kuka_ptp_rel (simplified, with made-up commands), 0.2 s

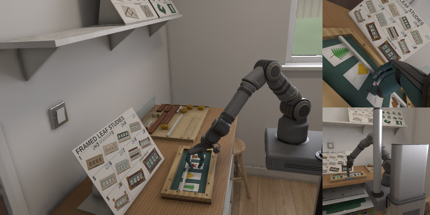R joints -35 33 9 101 -64 30 91, 470 303 39, 0 0 -100, 100 6 0, 18, tips 12 24 104, 18 55 105, 3 55 105. Torso joints 559. Base. Camera 252 1265 702, 32 -88 -36, -94 -32 -7

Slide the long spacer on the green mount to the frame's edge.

PTP_REL {A1 -0.15, A2 0.75, A3 -0.31, A4 -0.45, A5 -0.45, A6 -0.29, A7 0.44}
GRIP(18.0)
